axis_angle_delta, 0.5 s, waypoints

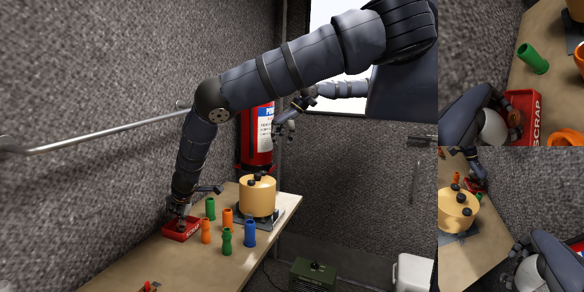R 484 -261 978, 1 0 -100, 80 60 0, 19, tips 15 23 124, 15 70 125, 6 43 74, -9 40 66, -21 39 60. L 618 195 787, 13 12 -98, -70 71 -1, 16, tips 17 -25 124, 15 -67 125, 6 -45 63, -10 -43 56, -22 -42 51. Base. Camera -20 852 1305, 57 -78 -27, -81 -58 -2

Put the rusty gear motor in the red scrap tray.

right position: 0.0 0.0 0.0; gripper: 1.9; thumb: 0.0 0.0 0.0; index: 0.0 0.0 0.0; middle: 0.0 0.0 -0.1; ring: 0.0 0.0 0.0; little: -0.1 0.0 0.0
left position: -0.1 -0.1 -0.1; gripper: 2.3; thumb: 0.0 0.6 0.0; index: 0.0 -0.5 0.0; middle: 0.0 0.1 0.1; ring: 0.0 0.0 0.0; little: 0.1 0.1 0.1
base: 0.0 0.0 0.0
